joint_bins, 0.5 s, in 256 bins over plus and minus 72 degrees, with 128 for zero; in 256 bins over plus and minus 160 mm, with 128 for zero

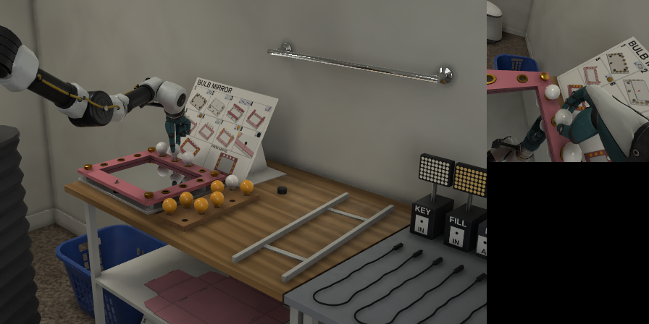R joints 48 15 46 27 -61 -28, 658 -344 93, 0 0 -100, 97 25 0, 28, tips 16 23 124, 23 66 125, 6 66 125, -10 43 56, -22 41 51. Torso joints 398. Base. Camera -1273 -1165 779, 90 27 -34, 29 -96 -1

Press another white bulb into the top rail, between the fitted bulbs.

129 128 122 129 133 126 33 128 128 128 128 128 128 128 128 128 128 128 128 128 128 128 128 128 128 128
